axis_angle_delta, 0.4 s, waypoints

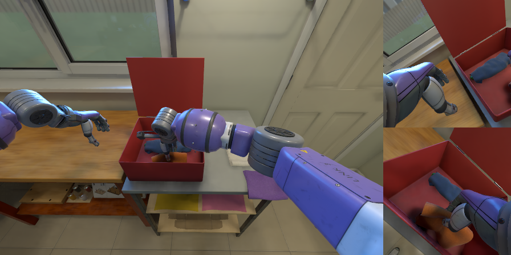R 451 96 943, -33 -5 -94, 93 13 -33, 0, tips 16 42 122, 21 57 125, 4 57 124, -12 52 122. L 472 340 1055, 0 -8 -100, -100 1 0, 60, tips 15 -10 124, 21 -85 126, 4 -84 125, -13 -85 121. Base. Head 0 42. Camera 85 0 1442, 74 0 -67, 0 -100 0

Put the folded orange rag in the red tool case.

right position: 2.4 0.0 -2.2; rotation: -0.07 0.53 -0.84 3.4; gripper: 0.0; thumb: 0.1 1.3 -0.5; index: -0.1 -0.9 -0.3; middle: -0.1 -0.3 -0.1; ring: 0.0 0.0 0.0
left position: 0.0 0.0 0.0; thumb: 0.0 0.0 0.0; index: 0.0 0.0 0.0; middle: 0.0 0.0 0.0; ring: 0.0 0.0 0.0
base: 0.0 0.0 0.0
